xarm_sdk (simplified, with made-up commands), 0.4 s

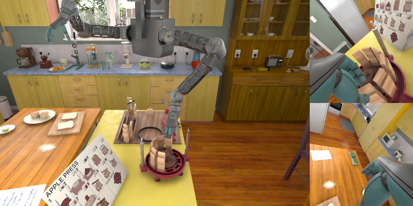R 602 -198 1525, 0 0 -100, 100 0 0, 96, tips 15 -12 123, 21 106 124, 4 106 125, -13 107 122. L 388 504 1046, 1 -2 -100, -87 -49 0, 27, tips 15 -26 124, 23 -68 125, 6 -68 125, -10 -40 66. Base. Camera 1124 1054 1692, -67 -60 -44, -67 74 0
right.set_servo_cartesian([601.8, -198.1, 1525.1, -180.0, 0.0, 90.0])
right.set_gripper_position(850)
right.move_thumb(14.9, -12.0, 123.1)
right.move_index(21.1, 105.6, 124.2)
right.move_middle(3.9, 106.3, 125.3)
right.move_ring(-12.5, 106.7, 121.6)
left.set_servo_cartesian([388.3, 504.3, 1046.1, 179.8, -1.2, -61.0])
left.set_gripper_position(241)
left.move_thumb(15.0, -25.7, 124.1)
left.move_index(23.3, -67.8, 125.3)
left.move_middle(6.4, -68.2, 125.3)
left.move_ring(-9.9, -40.1, 65.6)
base.move(0.0, 0.0, 0.0)

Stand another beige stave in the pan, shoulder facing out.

right.set_servo_cartesian([601.8, -198.2, 1525.0, -180.0, 0.0, 90.0])
left.set_servo_cartesian([388.5, 457.4, 1092.6, 179.9, -1.1, -81.7])
left.set_gripper_position(278)
left.move_thumb(15.1, -23.6, 124.1)
left.move_index(23.3, -69.8, 125.4)
left.move_middle(6.4, -70.1, 125.3)
left.move_ring(-9.9, -40.0, 65.6)
